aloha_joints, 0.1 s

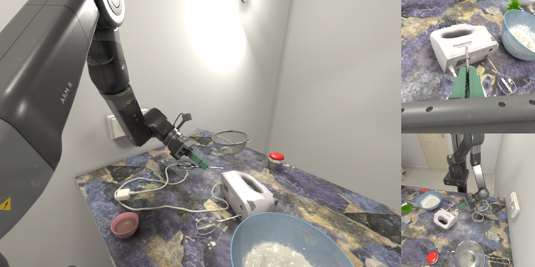R joints -45 61 88 -56 71 -55, 547 185 120, 35 -76 -54, -73 -58 35, 4. Torso joints 476. Camera 192 -178 457, 62 67 -40, 74 -68 1
[-0.780, 1.061, 1.541, -0.977, 1.247, -0.961, 0.03, 0.476]

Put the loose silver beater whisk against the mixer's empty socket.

[-0.761, 1.015, 1.776, -1.157, 1.173, -0.986, 0.00, 0.476]
